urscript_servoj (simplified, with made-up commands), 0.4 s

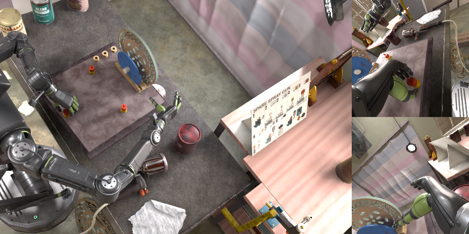R joints 87 59 -101 83 -131 -8 -62, 663 -250 1073, 39 89 -24, 92 -38 9, 96, tips 15 -12 123, 21 106 124, 4 106 125, -13 107 122, -28 104 102. L joints 53 33 -76 140 37 -80 46, 292 -6 908, 0 -4 -100, -62 78 -3, 42, tips 15 -18 124, 21 -75 126, 4 -76 125, -13 -76 122, -27 -78 109. Torso joints 422. Base. Camera 39 -782 2452, 39 27 -88, 79 -59 17
right: servoj([1.5228, 1.0329, -1.7660, 1.4448, -2.2948, -0.1315, -1.0839])
right: rq_move(0)
right: set_thumb([0.015, -0.012, 0.123])
right: set_index([0.021, 0.106, 0.124])
right: set_middle([0.004, 0.106, 0.125])
right: set_ring([-0.013, 0.107, 0.122])
right: set_little([-0.028, 0.104, 0.102])
left: servoj([0.9223, 0.5702, -1.3218, 2.4452, 0.6394, -1.3977, 0.8006])
left: rq_move(144)
left: set_thumb([0.015, -0.018, 0.124])
left: set_index([0.021, -0.075, 0.126])
left: set_middle([0.004, -0.076, 0.125])
left: set_ring([-0.013, -0.076, 0.122])
left: set_little([-0.027, -0.078, 0.109])
set_torso([0.422])
set_base([0.000, 0.000, 0.0000])

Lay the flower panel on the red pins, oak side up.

left: servoj([1.0183, 0.5461, -1.2170, 2.4863, 0.7970, -1.4824, 0.8362])
left: rq_move(140)
left: set_index([0.021, -0.076, 0.126])
left: set_middle([0.004, -0.077, 0.125])
left: set_ring([-0.013, -0.077, 0.122])
left: set_little([-0.027, -0.079, 0.109])
set_base([0.000, 0.000, -0.0003])
